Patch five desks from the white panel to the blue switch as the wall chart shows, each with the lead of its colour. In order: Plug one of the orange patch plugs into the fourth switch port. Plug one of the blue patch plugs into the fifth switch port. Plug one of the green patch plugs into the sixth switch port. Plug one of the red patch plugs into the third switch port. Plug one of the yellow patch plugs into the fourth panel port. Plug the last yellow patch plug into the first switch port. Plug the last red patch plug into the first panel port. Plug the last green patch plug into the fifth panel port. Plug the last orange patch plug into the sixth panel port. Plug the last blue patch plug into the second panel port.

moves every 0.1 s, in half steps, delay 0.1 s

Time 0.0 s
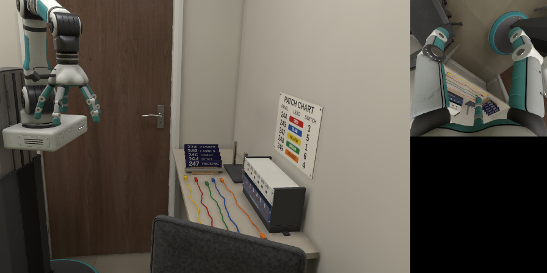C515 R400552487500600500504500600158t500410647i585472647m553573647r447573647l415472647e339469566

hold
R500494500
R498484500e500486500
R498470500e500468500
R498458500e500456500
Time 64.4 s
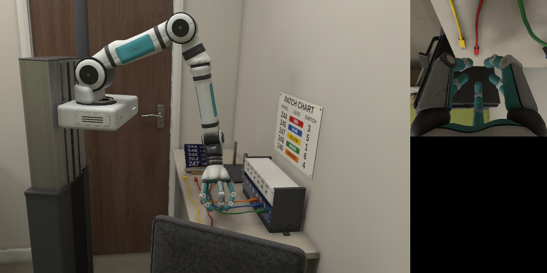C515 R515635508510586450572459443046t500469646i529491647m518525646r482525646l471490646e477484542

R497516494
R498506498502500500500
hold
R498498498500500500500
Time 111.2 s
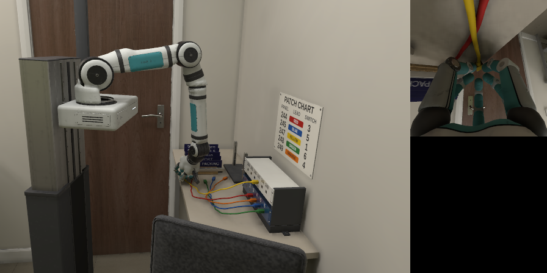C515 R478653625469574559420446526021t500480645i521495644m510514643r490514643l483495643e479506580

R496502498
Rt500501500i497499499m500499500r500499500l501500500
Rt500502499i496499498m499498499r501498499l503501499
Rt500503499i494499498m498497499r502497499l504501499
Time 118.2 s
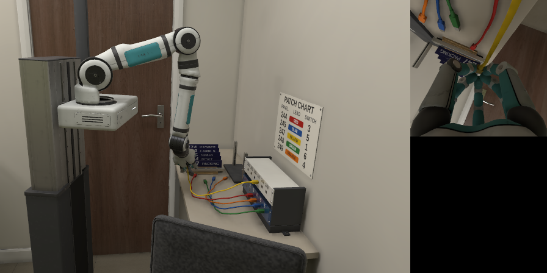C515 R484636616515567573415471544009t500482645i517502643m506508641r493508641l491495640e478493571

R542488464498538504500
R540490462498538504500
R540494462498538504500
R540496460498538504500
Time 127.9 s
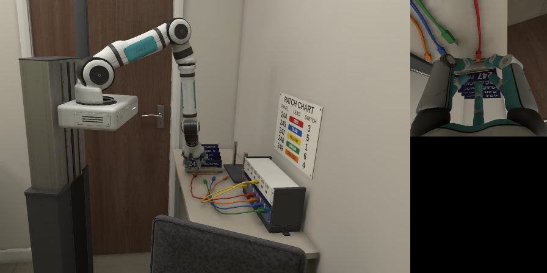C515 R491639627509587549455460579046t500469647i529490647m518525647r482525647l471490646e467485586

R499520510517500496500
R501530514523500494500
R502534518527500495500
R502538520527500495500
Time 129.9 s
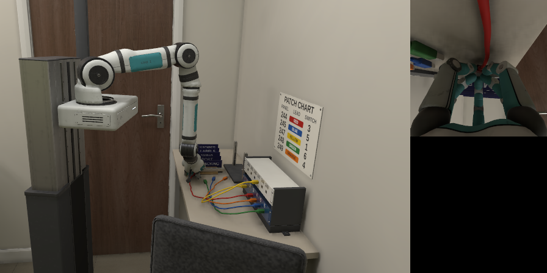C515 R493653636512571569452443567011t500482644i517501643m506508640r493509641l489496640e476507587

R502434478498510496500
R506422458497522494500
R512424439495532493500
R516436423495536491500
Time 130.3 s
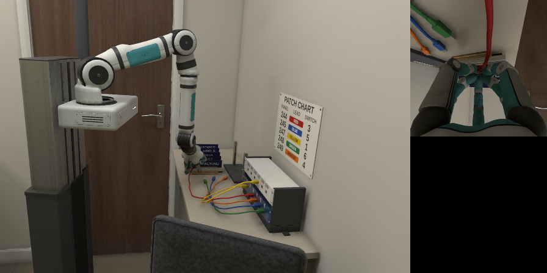C515 R494639630522572566458446573009t500482644i517501643m506507641r494508641l491496640e473495584

R522448418493536491500
R528454416493536493500
R538456419491536493500
R546462420491538493500
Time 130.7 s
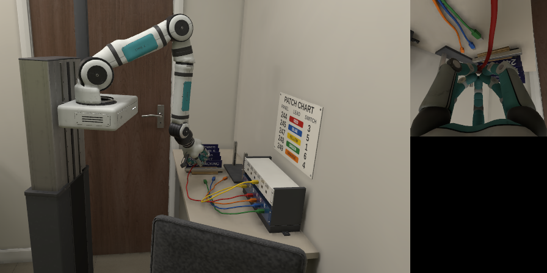C515 R500628612542573554476451584009t500482644i517501643m506507641r494508641l491496640e470482577

R554468423490538495500
R560472424490536497500
R564474426488538497500
R565476428488538497500
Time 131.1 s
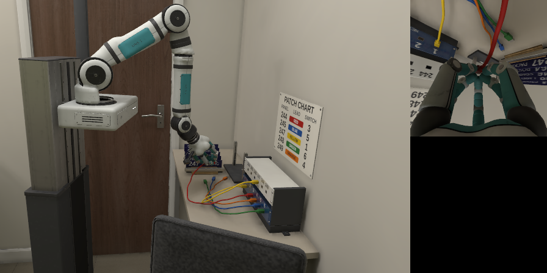C515 R513622595556575536498458591009t500482644i517502643m506507641r494508641l491496640e467474570

R569480432488538499500
R573484437488536499500
R575494455490530499500
R574504479494522499500
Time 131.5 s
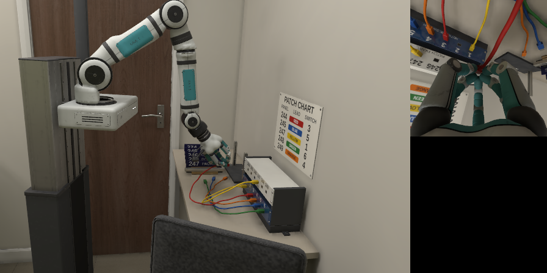C515 R528618581563576514522465591009t500482644i517502643m506507640r494508641l491496640e466471566

R561508496496512500500
R542508502
R522504502
R508500499
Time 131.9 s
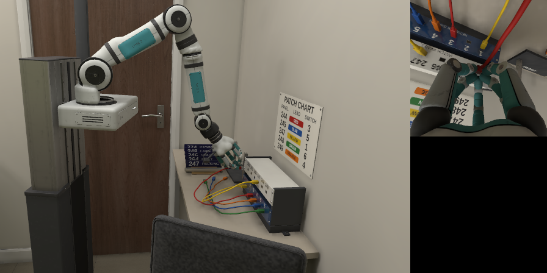C515 R540620580564576507529467590009t500482644i517502643m506507640r494508641l491496640e469475567

hold
R500498498
hold
hold
hold
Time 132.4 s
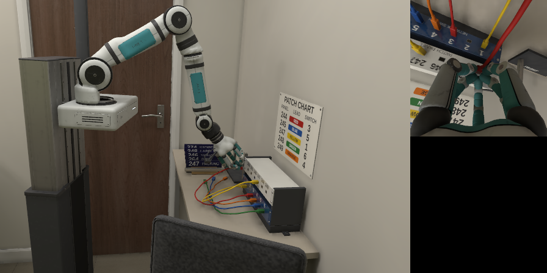C515 R541620580564576507529467590009t500482644i517502643m506507640r494508641l491496640e469476567

R502502500504498500500
R506506501506496501500
R508508499506496499500
R508506497504496498500
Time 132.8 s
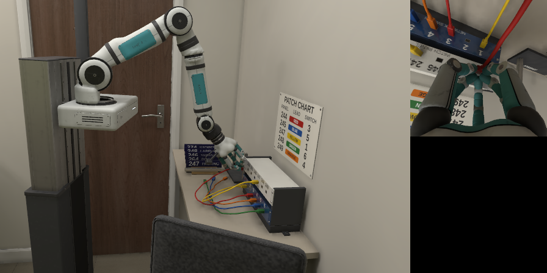C515 R542621581564576510527465590009t500482644i517502643m506507640r494508641l491496640e470477566

R506500499
R506498499
R506498501
R504498500
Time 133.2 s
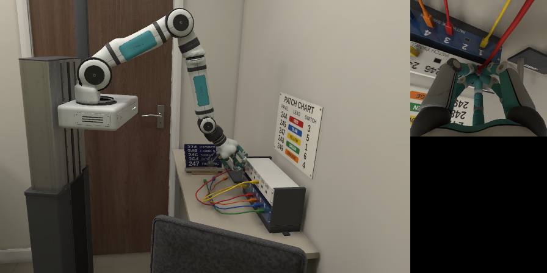C515 R544622581564576512526464590009t500482644i517502643m506507640r494508641l491496640e471478565

R502498500
R502498498
hold
hold
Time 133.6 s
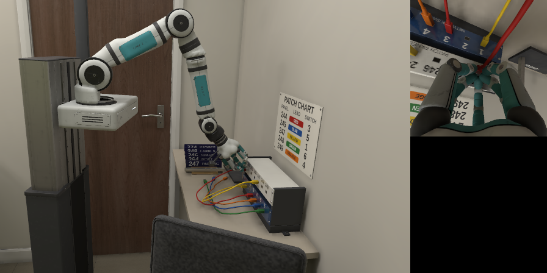C515 R545622581564576512526464590009t500482644i517502643m506507640r494508641l491496640e472479565

hold
R502498500
R504498500
hold
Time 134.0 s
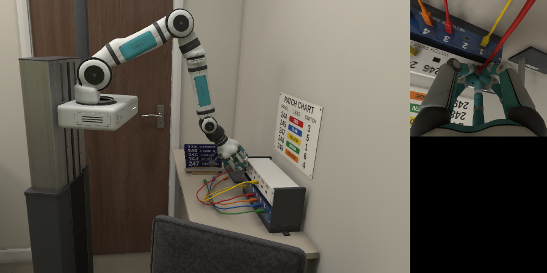C515 R545622581564576512526464590009t500482644i517502643m506507640r494508641l491496640e472479565

hold
R504498498500498498500t500510495i484498492m495494496r505494496l506503496
R506498499501496494500t500519489i473501483m489486487r511485487l516507488
R506498499501496492500t500523485i468503477m486481481r514481481l521509482
R508498499501498490500t500524484i468503476m485480480r515481480
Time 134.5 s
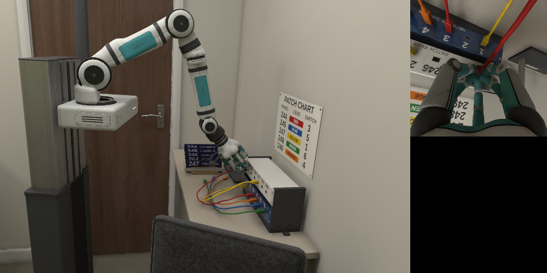C515 R546622581565575513524464590008t500483644i516502643m505507641r494507640l494495638e472479565

R508498499501498488500m486479479r515482481l509509492
R512496499501498488500i471499479r511490488l497505505
R516496500501500490500t500522485i472498480m488476478r508493491l492502511
R520496500
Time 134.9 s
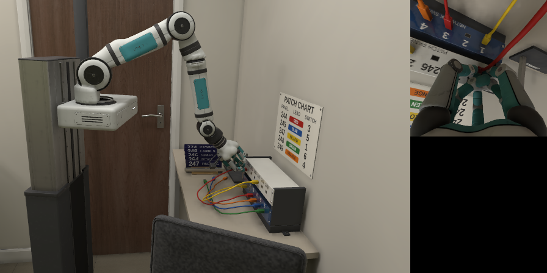C515 R546623581569571514520462590003t500485643i513506641m503510641r499497633l514501621e473481565

R522496500
R524494500i471500478m488477479l492502508
R524494500
R524496500
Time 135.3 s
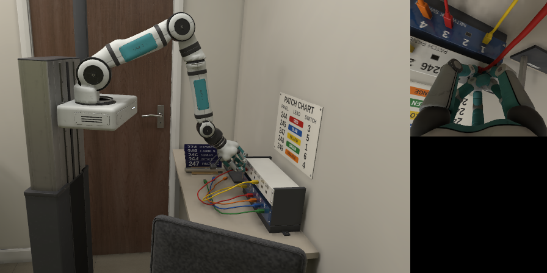C515 R547623581570570514520462590003t500485643i513506641m503510641r499497634l514501623e474482565

hold
hold
R516496500t500517489i479502485m491482485r507494493l494501506
R514496499t500506497i492500496m497493496r502498498l498500502
R512496499t500499500i500499500m501500500r500501500l499500500
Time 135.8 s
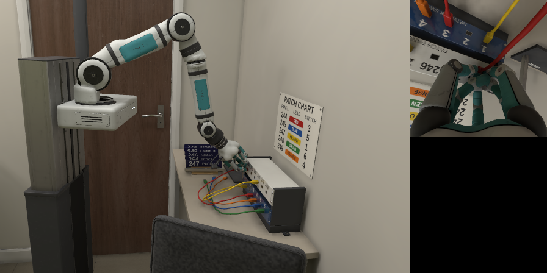C515 R547623581570570514520462590003t500485643i513506641m502510641r499498634l514501622e474482565

R510496499500500496500i500499500m501500500
R502496498t500499500i500499500m501500500r499501500l498500501
R498496498t500499500i500499499m501501500r499501500
R496496500t500496500i503496500m504504501r496506502l491498507
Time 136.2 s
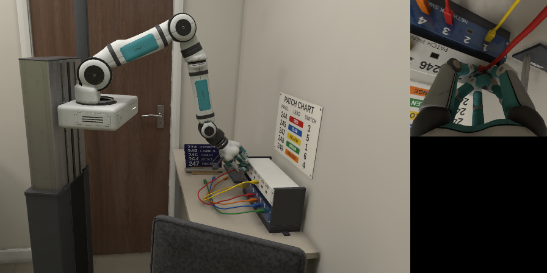C515 R549622581571569514519461590005t500483644i516506642m503511641r498498635l514501621e474482565

R494494497t500490501i509493502m510509503r491515507l479494515
R490490497t500484502i515487504m512511504r485525510l469492520
R488486497t500489502i516486504m511510504r483528510l468492519
R484480496t500496501i514485503r483527508l475494512
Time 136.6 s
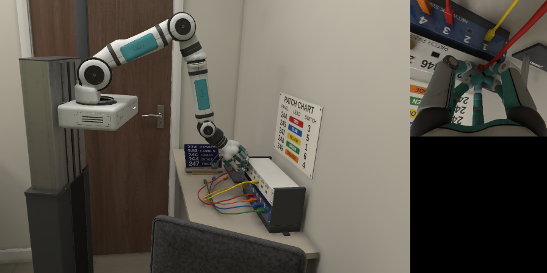C515 R548621581571569514519461590023t500473645i523501644m510518644r492509639l499497633e473481565

R480476496t500501501i504493502r484524507l484496507
R464470498502494500500i498499501m502502501r485520506l491498503
R442472498502488504500i494501500r497503502
R439480504503478506500r505491499l497500501
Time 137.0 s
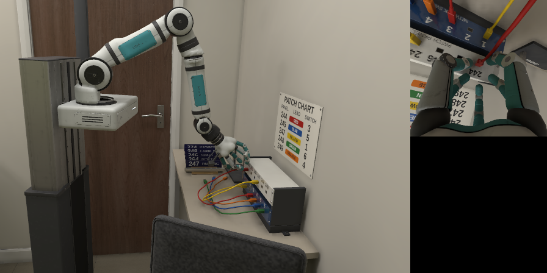C515 R543617581571569516518461590053t500469646i534489647m517524646r475536648l474491646e470476564

R448494513503468508500r508487498
R458506520503464510500
R463512525503462512500
R463514525503462512500
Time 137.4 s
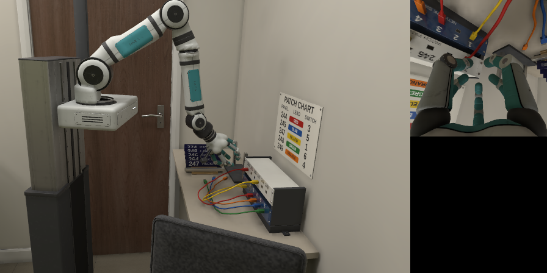C515 R531615584562572530501460592047t500469647i529490647m517525647r480527647l471491647e468472560

R465514527501462512500
R467516527499464512500
R467518527499464512500
R467518527499462512500
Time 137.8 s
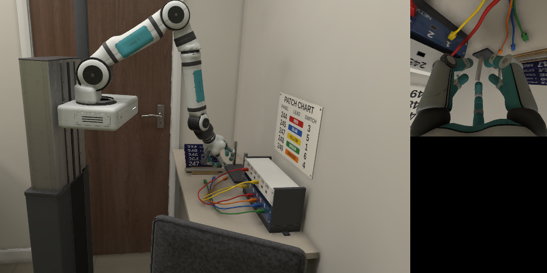C515 R524619591546577545480459589046t500469647i529490647m517525647r481526647l471491647e469473558

R471518529497462510500
R471518531497464510500
R469520531495464512500
R471520529495462510500
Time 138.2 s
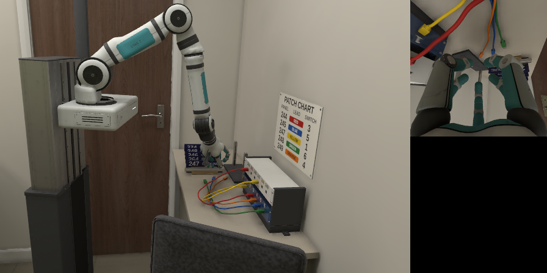C515 R517624598526581553460459582046t500469647i529490647m517525647r481526647l471491647e471476559

R471520529493462509500
R473522529493464509500
R477526530493466507500
R479534526493470505500
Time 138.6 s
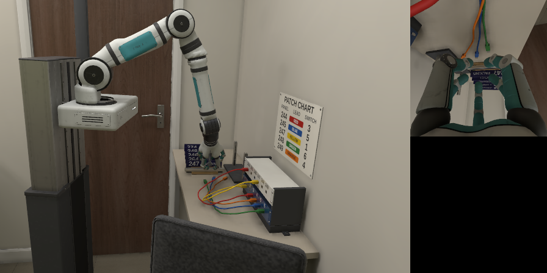C515 R511628604505584553443459571046t500469647i529490647m517525647r481526647l471491647e473480563

R482536520493474505500
R488534515496484504500
R495528510
R496516504
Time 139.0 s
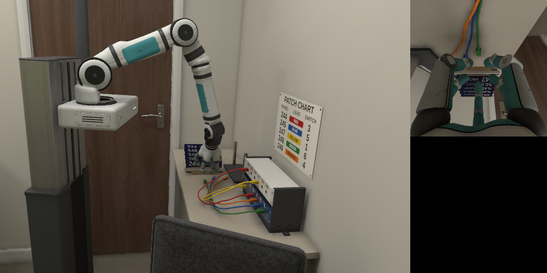C515 R507636609493587549432460561046t500469647i529490647m517525647r481526647l471491647e476487568

R496504500
hold
R498500498
hold
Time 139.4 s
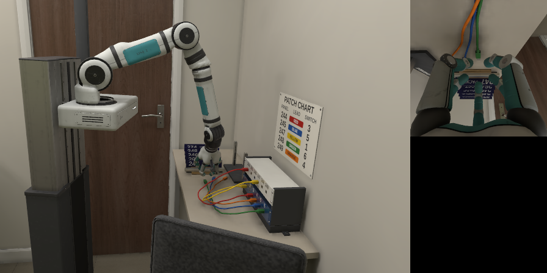C515 R507639610493587549432460561046t500469647i529490647m517525647r481526647l471491647e477489569

hold
hold
R496514516498498498500
R493534533494496497500
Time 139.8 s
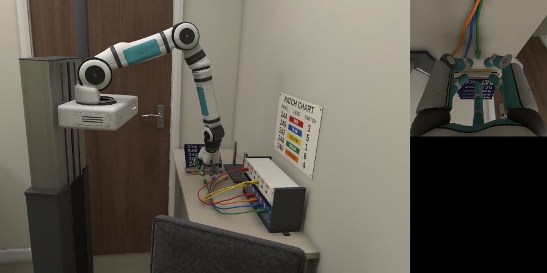C515 R507639610493587549432460561046t500469647i529490647m517525647r481526647l471491647e477489569

R491550545494496499500
R492554543494498499500
R493546529
R494532516
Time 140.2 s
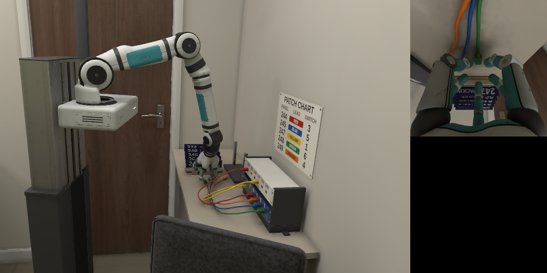C515 R506650619492589545430463561046t500469647i529490647m517525647r481526647l471491647e478497577

R494516501502498500500
R492504495506496501500
R489498491510492501500
R485496490512490501500
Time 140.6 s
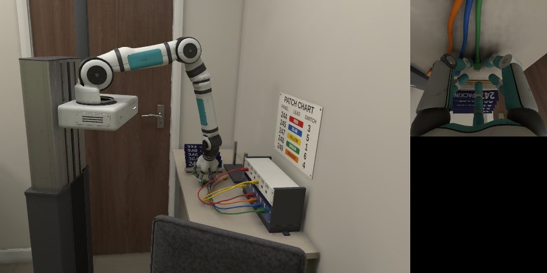C515 R505653620491588547429461559046t500470647i529490647m517525647r481526647l471491647e479502578

R483496488514488503500
R483496488518488504500
R483496486520490504500
R483496486521490506500
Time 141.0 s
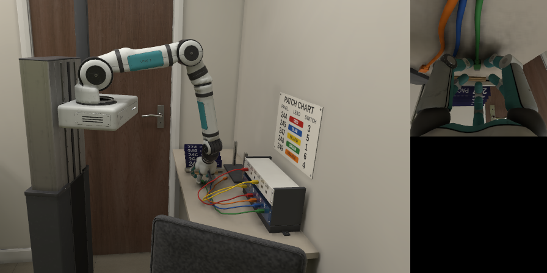C515 R501653618484582555425454548046t500470647i529490647m517525647r481526647l471491647e481504574

R489496489523492508500
R493498489521494506500
R495498493514496503500
hold
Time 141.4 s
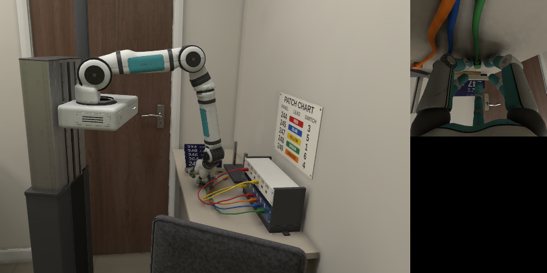C515 R499652616478572566425444536046t500470647i529490647m517525647r481525647l471491647e484509568

hold
R498498498
Rt500501500i499501500m500499500r501499500l501500500
R500498498500498500500
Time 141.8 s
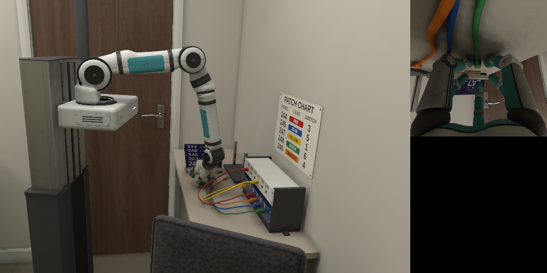C515 R499652616477571567425443535046t500470647i529490647m517525647r481525647l471491647e484510567

R500500498500496500500
R500502498500496500500t500504500i496501500m498497500r502497500l504501500
Rt500505500i495502500m497496500r503496500l505501500
R498500500t500505500r503496500l505502500
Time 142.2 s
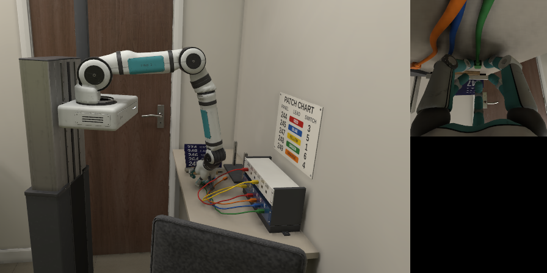C515 R500653616476571566425443533041t500472647i527491647m517523647r483524647l473491647e484511567

R498500500t500501499i498501499m499498499r501498499l502501499
Rt500506497i491503496m495493496r505493496l508503496
R498500498t500510495i486504493m492488493r509488493l514504493
Rt500512495i484505492m490487492r510487492l516505492
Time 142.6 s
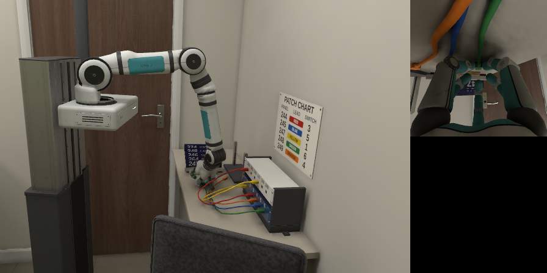C515 R500653616476571566425443533030t500477645i522494645m513518645r487518645l479493645e484511567

Ri487501494m493491495r507491495l511503495
Ri489499495m497496498
Rt500507497i489497496
Rt500506498i491497497m499499500r501499500l500501500
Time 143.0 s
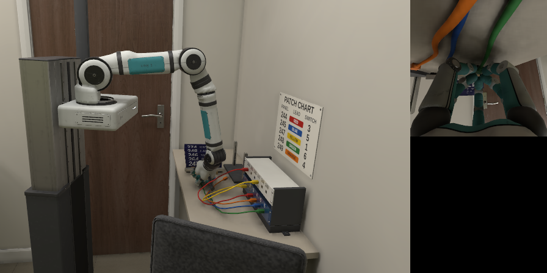C515 R500653616476571566425443533011t500481644i517501642m507509640r493509640l491496640e484512567

Rt500503499i494495499m501501502r499501502l497500502
Rt500501500i496494500m502504503r497503503l495500504
Rt500500499i498494501m504505504r497505503l493499504
Rt500503498i495496498m501501501r499501500l498500501
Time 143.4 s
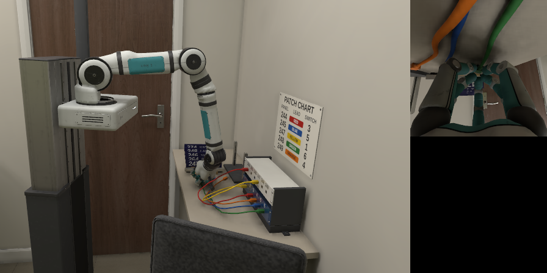C515 R499653616476571566425443533015t500480645i518500644m508511642r492511642l488496642e484512567

Rt500508496i489498495m497495497r504495497l505502497
R496484498t500509496i488499494m495493495r505493495l508503495
R494462497502502500500t500510496i488499494
R479450486500508498500i488498495l505502497
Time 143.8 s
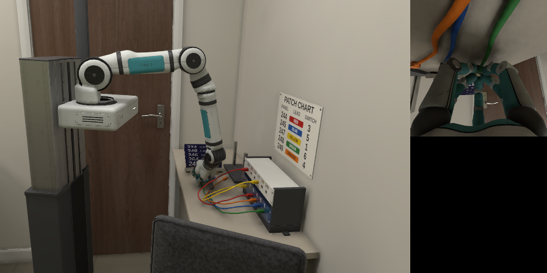C515 R499651616476571566425443533011t500481644i517501643m506509641r493509641l491496641e484511567

R453452467500518498500l503502498
R433464447500526496500
R427482428500530496500
R436492415498532496500
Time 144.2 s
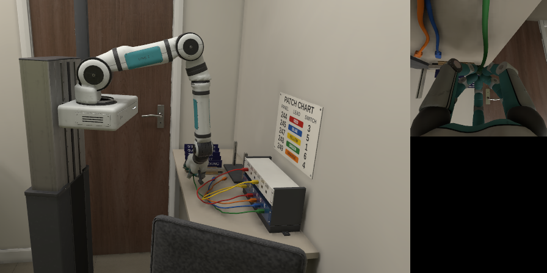C515 R490643608487571569429445544010t500483644i517502643m506509640r493509640l492496640e482498563

R453490407499534494500
R470484401499534494500
R482478396498534496500
R492478397496534496500
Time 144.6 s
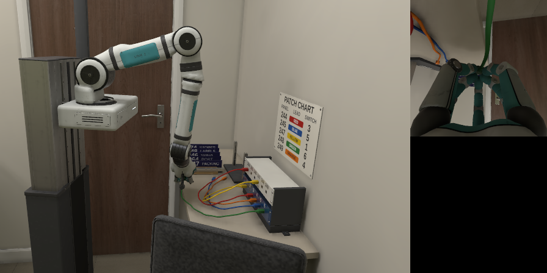C515 R482640588508572569440448561010t500483644i517502643m506509640r493509640l492496640e482494547

R500478398496534496500
R508478398496534496500
R514478397496536496500
R524476402494536495500
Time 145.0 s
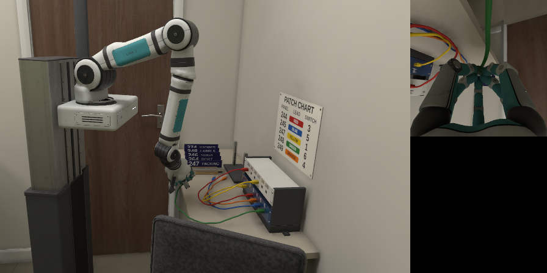C515 R483636566527573563456451576010t500483644i517502643m506509640r493509640l492496640e477489526

R533472407494534497500
R545468414494534497500
R556464423494534497500
R565460432494534497500
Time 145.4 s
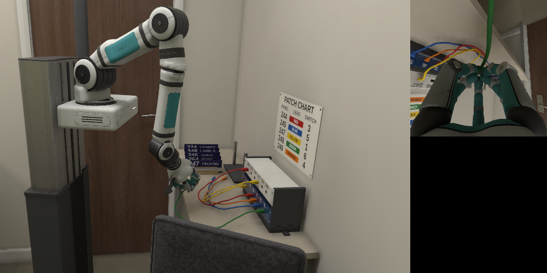C515 R492630546544574551476455586010t500483644i517502643m506509640r493509640l492496640e468483513

R574458441494536497500
R579460452494536497500
R586464462494536497500
R593470475494534499500
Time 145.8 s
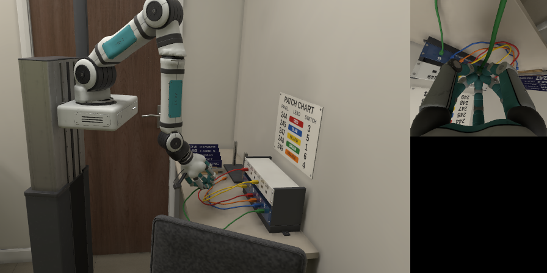C515 R509622534556575535499458591010t500483644i517502643m506509640r493509640l492496640e464474516

R599478492494534499500
R602486508494534499500
R599494516492534499500
R591500517494528499500
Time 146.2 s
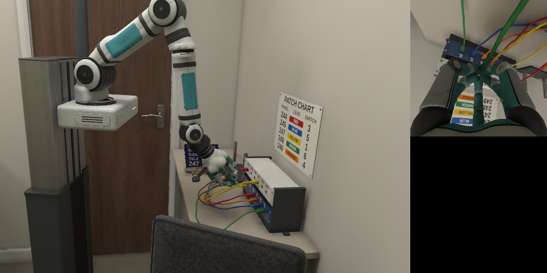C515 R531618532562576517522462590010t500483644i517502643m506508640r493509640l492496640e466472527

R577506516496520500500
R559508512498512500500
R541508508
R524504502
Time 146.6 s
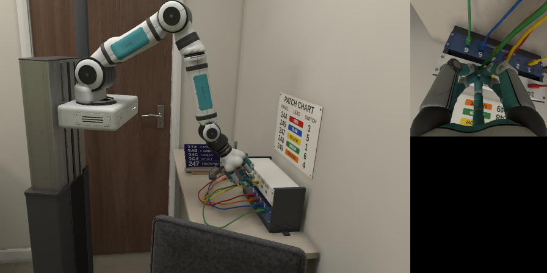C515 R546620536564577507533464587010t500483644i517502643m506509640r493509640l492496640e471475536

R510500499
hold
hold
hold
R498500500500502500500
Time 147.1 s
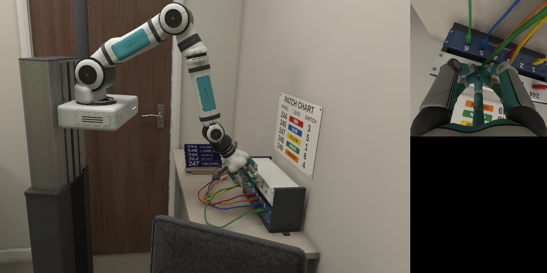C515 R549620536564577507533464587010t500483644i517502643m506509640r493509640l492496640e472477536

hold
hold
hold
R506506501498496498500
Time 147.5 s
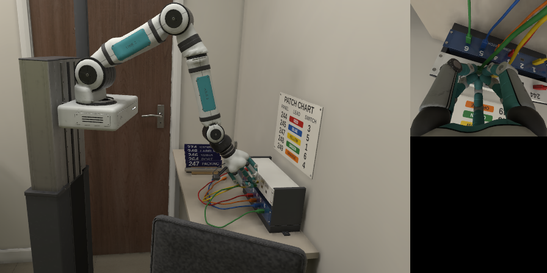C515 R549621536564577506534464587010t500483644i517502643m506509640r493509640l492496640e472477537

R512514501498494498500
R512512501498494500500
R508502501
R506496501
